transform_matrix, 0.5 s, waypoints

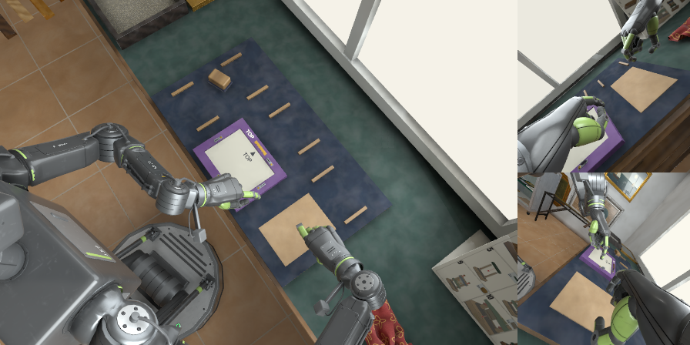R 425 -381 88, 7 27 -96, 25 93 28, 30, tips 16 15 107, 16 78 108, 6 44 74, -10 40 66, -21 39 60. L 386 -161 82, 9 -11 -99, -89 43 -13, 0, tips 33 -78 94, 29 -110 121, 5 -40 64, -10 -38 58, -22 -38 54. Base. Camera 259 -359 1042, 23 20 -95, 64 -77 -1
right matrix: -0.965 0.252 0.073 0.425 0.262 0.927 0.267 -0.381 0.000 0.277 -0.961 0.088; gripper: 0.030; thumb: 0.016 0.015 0.107; index: 0.016 0.078 0.108; middle: 0.006 0.044 0.074; ring: -0.010 0.040 0.066; little: -0.021 0.039 0.060
left matrix: -0.441 -0.893 0.091 0.386 -0.896 0.431 -0.110 -0.161 0.059 -0.130 -0.990 0.082; gripper: 0.000; thumb: 0.033 -0.078 0.094; index: 0.029 -0.110 0.121; middle: 0.005 -0.040 0.064; ring: -0.010 -0.038 0.058; little: -0.022 -0.038 0.054
base: 0.000 0.000 0.000

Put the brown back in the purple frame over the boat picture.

right matrix: -0.965 0.252 0.073 0.423 0.262 0.928 0.265 -0.381 -0.001 0.275 -0.961 0.064; gripper: 0.031; thumb: 0.015 0.015 0.108
left matrix: -0.556 -0.831 0.022 0.416 -0.824 0.547 -0.148 -0.210 0.111 -0.101 -0.989 0.055; thumb: 0.033 -0.078 0.095; index: 0.029 -0.109 0.121; little: -0.022 -0.037 0.055
